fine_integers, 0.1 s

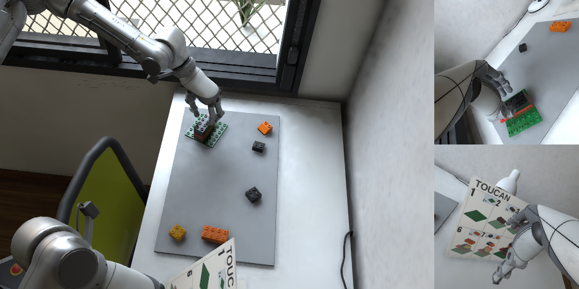R 601 99 1030, 0 0 -100, 100 0 0, 104, tips 9 -10 133, 25 112 135, 7 113 135, -11 113 131. L 505 647 873, 1 0 -100, -98 17 -1, 28, tips 15 -28 134, 25 -72 136, 7 -72 135, -11 -44 71. Base. Camera 773 -36 1764, -18 55 -81, 94 33 1
60131,9913,102966,-22213,-22214,48,10370,876,-998,13307,2490,11224,13492,654,11267,13535,-1139,11307,13135,50463,64739,87329,-20155,24025,-51,2807,1478,-2765,13429,2545,-7177,13565,689,-7207,13548,-1057,-4364,7116,0,0,0

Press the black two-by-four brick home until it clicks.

60118,9916,102971,-22213,-22215,57,10370,877,-993,13308,2491,11221,13493,655,11266,13535,-1140,11305,13136,50460,64733,87339,-20161,24021,-55,1971,1578,-3166,13429,2545,-6573,13564,689,-6703,13549,-1062,-4338,7040,-6,-1,1
